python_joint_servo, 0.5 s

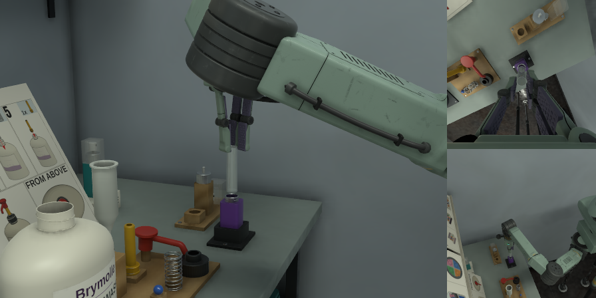R joints -38 112 76 105 65 96 -46, 653 -150 183, 0 -1 -100, -43 -90 1, 18. Torso joints 590. Base. Camera 261 782 425, 39 -89 -25, -92 -40 0
arm.servo_j([-0.669, 1.963, 1.334, 1.832, 1.127, 1.676, -0.795])
arm.gripper.move(0.018)
torso.move(0.590)
base.move(0.000, 0.000, 0.000)

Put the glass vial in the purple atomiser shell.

arm.servo_j([-0.674, 1.927, 1.382, 1.878, 1.172, 1.627, -0.809])
arm.gripper.move(0.014)
